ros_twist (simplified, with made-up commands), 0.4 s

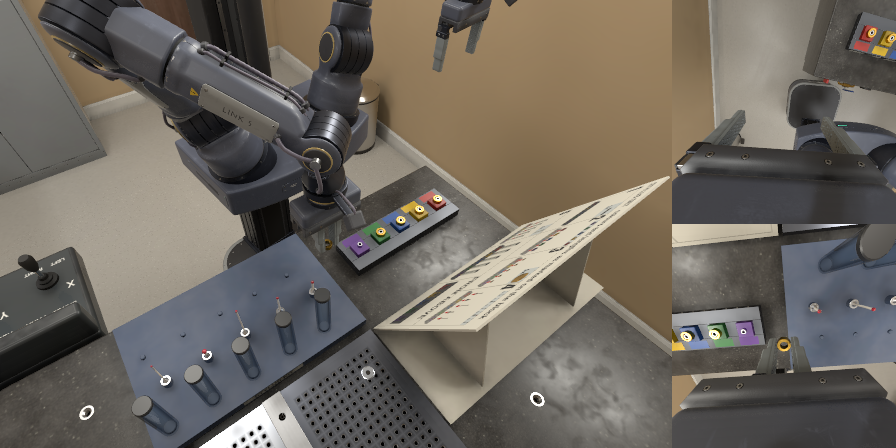R 429 -188 101, 0 0 -100, -12 -99 0, 19. L 311 301 239, 0 0 -100, 0 -100 0, 110. Base. Camera 762 -464 664, -48 43 -77, 67 74 0

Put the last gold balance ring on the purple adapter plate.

right_twist: {linear: {x: 0.033, y: 0.161, z: -0.026}, angular: {x: 0.00, y: 0.00, z: 0.00}}
right_gripper: {position: 0.000}
left_twist: {linear: {x: 0.000, y: 0.001, z: 0.000}, angular: {x: 0.00, y: 0.00, z: 0.00}}
left_gripper: {position: 0.110}
cmd_vel: {linear: {x: 0.000, y: 0.000}, angular: {z: 0.000}}
